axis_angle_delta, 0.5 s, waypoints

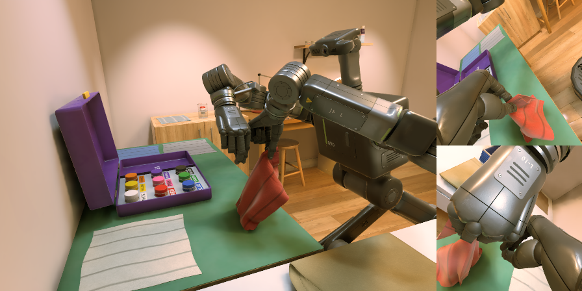R 581 148 197, 0 1 -100, 1 100 1, 0, tips 15 41 124, 23 49 125, 6 50 125, -10 41 60, -21 40 55. L 492 145 197, 0 -2 -100, 0 100 -2, 0, tips 15 -42 126, 16 -55 127, 7 -45 62, -10 -43 56, -22 -42 51. Base. Camera 820 734 440, -28 -91 -31, -95 31 -4

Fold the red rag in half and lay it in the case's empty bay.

right position: 0.0 0.0 0.0; gripper: 0.0; thumb: 0.1 0.4 -0.1; index: 0.0 -0.2 -0.1; middle: 0.0 -0.2 -0.1; ring: 0.0 0.0 0.0; little: 0.0 0.0 0.0
left position: 1.2 -0.1 0.0; rotation: 0.56 -0.47 -0.68 0.1; gripper: 0.1; thumb: 0.2 -2.4 -1.0; index: 0.5 2.6 -1.2; middle: 0.0 0.0 0.1; ring: 0.0 0.0 0.0; little: 0.1 0.1 0.1
base: -1.1 0.0 0.0
